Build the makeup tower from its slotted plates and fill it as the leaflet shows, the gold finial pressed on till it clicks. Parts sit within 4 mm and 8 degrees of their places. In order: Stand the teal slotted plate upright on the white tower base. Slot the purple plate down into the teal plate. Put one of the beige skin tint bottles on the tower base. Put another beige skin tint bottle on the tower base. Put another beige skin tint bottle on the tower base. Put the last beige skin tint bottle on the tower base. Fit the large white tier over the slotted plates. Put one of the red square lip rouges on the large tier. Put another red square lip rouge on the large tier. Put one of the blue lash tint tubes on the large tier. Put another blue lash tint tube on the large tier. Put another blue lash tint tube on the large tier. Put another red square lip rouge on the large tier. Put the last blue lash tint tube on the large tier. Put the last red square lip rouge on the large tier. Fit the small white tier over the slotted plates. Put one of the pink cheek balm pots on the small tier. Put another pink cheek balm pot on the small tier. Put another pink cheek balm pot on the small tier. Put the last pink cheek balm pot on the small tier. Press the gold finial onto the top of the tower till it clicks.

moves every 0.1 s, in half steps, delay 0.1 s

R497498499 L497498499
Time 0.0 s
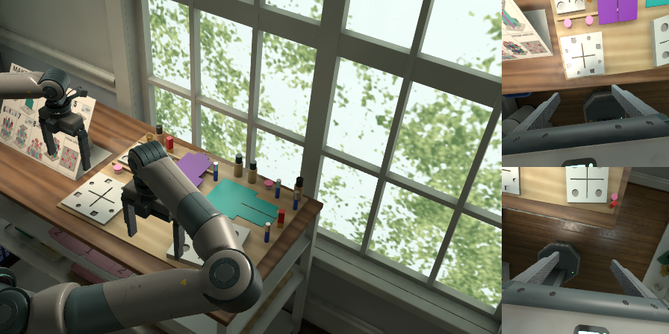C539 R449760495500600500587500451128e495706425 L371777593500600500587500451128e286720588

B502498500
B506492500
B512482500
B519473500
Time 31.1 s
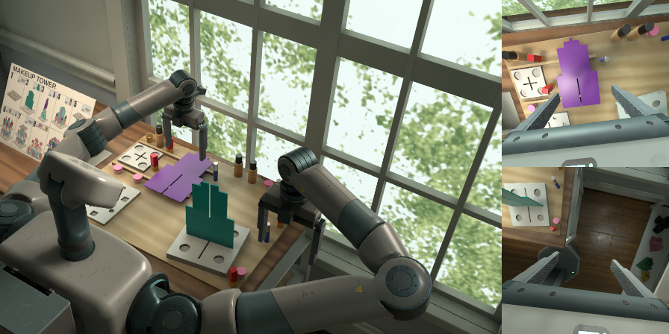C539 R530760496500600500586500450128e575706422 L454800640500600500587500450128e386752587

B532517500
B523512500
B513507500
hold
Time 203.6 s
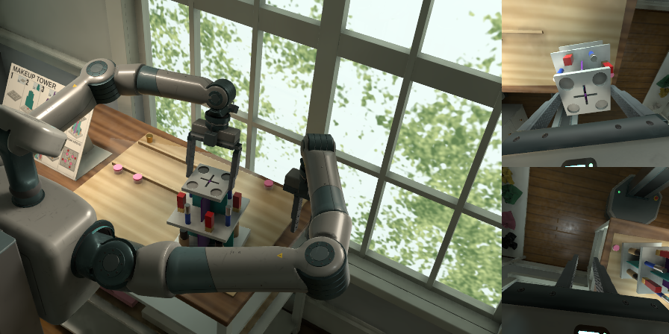C539 R542772520496600491413501550036e539714441 L478770565491597478593500464120e401709597

L497512499
L496512498
L496512498
L496510498
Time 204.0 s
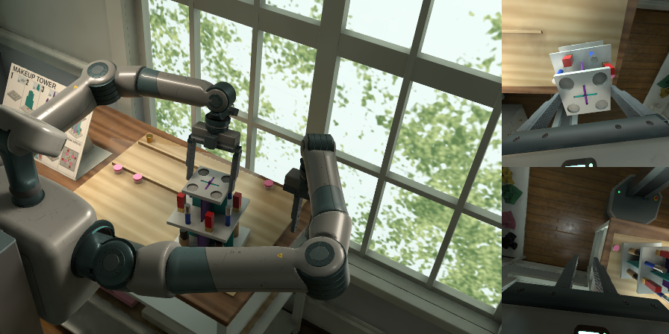C539 R542772520496600491413501550036e539714441 L478772565491597478593500464120e401710598

L497510499
hold
hold
hold
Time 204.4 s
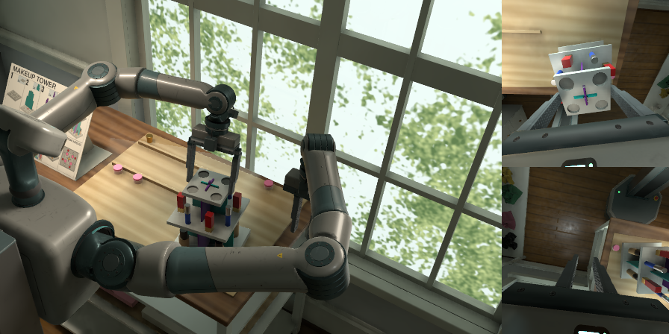C539 R542772520496600491413501550036e539714441 L478774565491597478593500464120e401711598

R497498499500500500516 L496500498500500500510
hold
hold
hold
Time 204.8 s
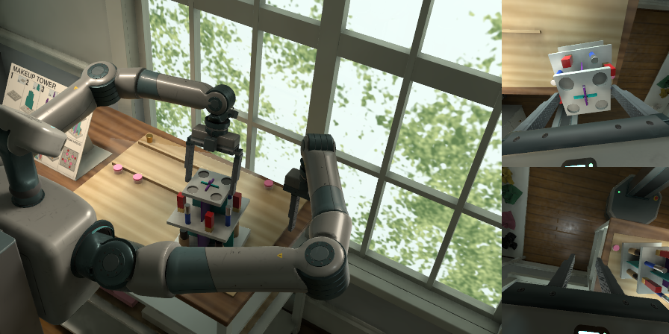C539 R542772520495600491413501550052e540714441 L478774565491597478593500464128e401711598

R494500499500504500500 L497492499
R487510502500510500500 L497470499
R477522505498520501500 L492444503502502499500
R464538512498532501500 L479420509503508498500e487450492
R455548515497542502500 L457414521505514497500
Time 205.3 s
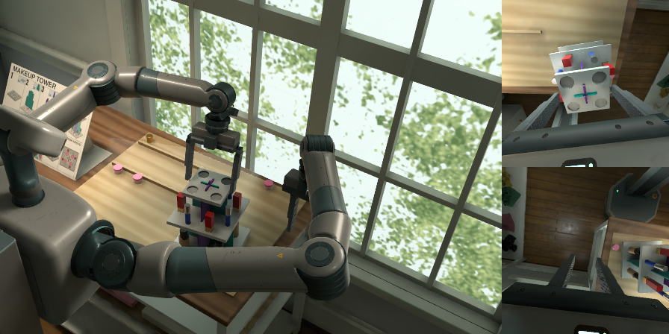C539 R541773520495599491416500554052e540714441 L478771565491597478593500463128e401710598

R449556517498548504500 L421432540507522496500
R447558518498550504500 L391460556506526494500
R447562518498552504500 L371482566507528493500
R446560519498552504500e504508517 L363492569507526493500e374496571
